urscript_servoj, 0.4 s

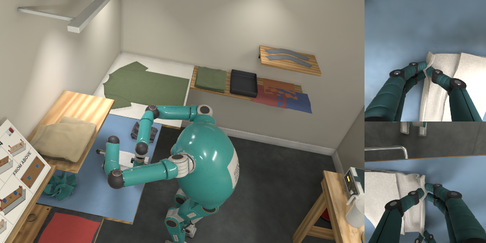R joints 118 7 -80 90 83 -86 7, 338 187 841, 11 1 -99, -20 98 -1, 0, tips 0 -10 146, 12 6 147, -12 6 147. L joints 96 70 -72 111 -100 80 -15, 519 211 842, 17 2 -98, 19 -98 1, 0, tips 0 10 145, 12 -4 147, -12 -5 146. Torso joints 403. Base. Camera -162 1332 2351, 18 -75 -64, -93 -33 13
servoj([2.0520, 0.1136, -1.3953, 1.5743, 1.4519, -1.4956, 0.1295]) # right
rq_move(255) # right
set_thumb([0.000, -0.010, 0.146]) # right
set_index([0.012, 0.006, 0.147]) # right
set_middle([-0.012, 0.006, 0.147]) # right
servoj([1.6803, 1.2203, -1.2649, 1.9332, -1.7529, 1.3958, -0.2545]) # left
rq_move(255) # left
set_thumb([0.000, 0.010, 0.145]) # left
set_index([0.012, -0.004, 0.147]) # left
set_middle([-0.012, -0.005, 0.146]) # left
set_torso([0.403])
set_base([0.000, 0.000, 0.0000])

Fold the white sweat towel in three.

servoj([2.0310, 0.2583, -1.3573, 1.7727, 1.4045, -1.4569, 0.1924]) # right
set_thumb([0.000, 0.007, 0.138]) # right
set_index([0.012, -0.007, 0.141]) # right
set_middle([-0.012, -0.006, 0.142]) # right
servoj([1.7704, 1.1072, -1.2938, 1.9446, -1.8339, 1.5340, -0.1348]) # left
set_thumb([0.000, -0.006, 0.137]) # left
set_index([0.012, 0.009, 0.141]) # left
set_middle([-0.012, 0.007, 0.141]) # left
set_base([0.000, 0.000, 0.0004])
